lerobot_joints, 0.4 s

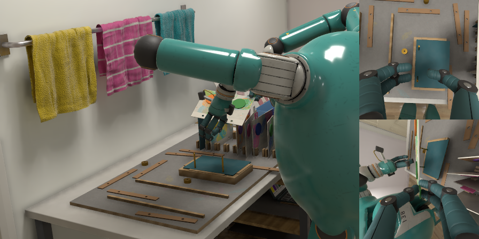R joints 97 78 -95 112 -23 49 -96, 377 -96 241, -19 79 -58, 33 -50 -80, 0, tips 0 -6 144, 12 7 146, -12 6 146. L joints 102 54 -92 136 -111 83 31, 367 126 152, 37 11 -92, 25 -97 -1, 26, tips 0 22 130, 12 -21 130, -12 -21 130. Torso joints 483. Base. Camera -787 1270 655, 72 -64 -26, -67 -73 -7
{"right_j1.pos": 96.9, "right_j2.pos": 77.7, "right_j3.pos": -95.2, "right_j4.pos": 111.7, "right_j5.pos": -22.8, "right_j6.pos": 48.8, "right_j7.pos": -96.3, "right_grip.pos": 0, "right_thumb_x.pos": 0.0, "right_thumb_y.pos": -6.5, "right_thumb_z.pos": 144.3, "right_index_x.pos": 11.5, "right_index_y.pos": 7.1, "right_index_z.pos": 145.8, "right_middle_x.pos": -11.5, "right_middle_y.pos": 6.4, "right_middle_z.pos": 145.7, "left_j1.pos": 101.8, "left_j2.pos": 54.3, "left_j3.pos": -91.9, "left_j4.pos": 136.2, "left_j5.pos": -110.8, "left_j6.pos": 82.9, "left_j7.pos": 30.9, "left_grip.pos": 21, "left_thumb_x.pos": 0.0, "left_thumb_y.pos": 22.3, "left_thumb_z.pos": 129.7, "left_index_x.pos": 11.5, "left_index_y.pos": -21.1, "left_index_z.pos": 130.2, "left_middle_x.pos": -11.5, "left_middle_y.pos": -21.1, "left_middle_z.pos": 130.2, "t1.pos": 483.1, "forward.pos": 0.0, "left.pos": 0.0, "turn_left.pos": 0.0}

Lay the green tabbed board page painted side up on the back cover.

{"right_j1.pos": 86.9, "right_j2.pos": 71.4, "right_j3.pos": -96.4, "right_j4.pos": 113.6, "right_j5.pos": -18.2, "right_j6.pos": 38.4, "right_j7.pos": -98.5, "right_grip.pos": 0, "right_thumb_x.pos": 0.0, "right_thumb_y.pos": 14.8, "right_thumb_z.pos": 132.1, "right_index_x.pos": 11.5, "right_index_y.pos": -11.0, "right_index_z.pos": 136.4, "right_middle_x.pos": -11.5, "right_middle_y.pos": -10.8, "right_middle_z.pos": 136.1, "left_j1.pos": 101.5, "left_j2.pos": 54.2, "left_j3.pos": -92.1, "left_j4.pos": 136.0, "left_j5.pos": -110.9, "left_j6.pos": 82.7, "left_j7.pos": 30.9, "left_grip.pos": 21, "left_thumb_x.pos": 0.0, "left_thumb_y.pos": 21.9, "left_thumb_z.pos": 129.3, "left_index_x.pos": 11.5, "left_index_y.pos": -20.8, "left_index_z.pos": 130.1, "left_middle_x.pos": -11.5, "left_middle_y.pos": -20.8, "left_middle_z.pos": 130.1, "t1.pos": 484.2, "forward.pos": 0.0, "left.pos": -0.1, "turn_left.pos": 0.0}
